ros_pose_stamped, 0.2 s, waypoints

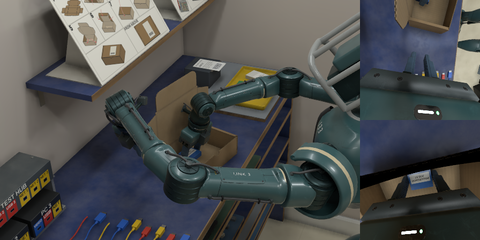R 560 63 838, 27 1 -96, 3 -100 0, 60. L 533 298 981, 1 -35 -94, -100 -2 0, 21. Base. Camera -375 1181 1851, 56 -64 -52, -77 -64 -4
right_pose: {position: {x: 0.5602, y: 0.0632, z: 0.8379}, orientation: {x: -0.991, y: -0.014, z: -0.134, w: 0.001}}
right_gripper: {position: 0.0600}
left_pose: {position: {x: 0.5327, y: 0.2985, z: 0.9809}, orientation: {x: 0.704, y: -0.688, z: 0.127, w: 0.125}}
left_gripper: {position: 0.0214}
base: {forward: 0.0000, left: 0.0000, turn_left: 0.000}

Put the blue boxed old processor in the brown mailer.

right_pose: {position: {x: 0.5546, y: 0.0609, z: 0.8889}, orientation: {x: -0.991, y: -0.013, z: -0.135, w: 0.002}}
left_pose: {position: {x: 0.5328, y: 0.2985, z: 0.9811}, orientation: {x: 0.704, y: -0.688, z: 0.127, w: 0.125}}
base: {forward: 0.0000, left: -0.0001, turn_left: 0.000}
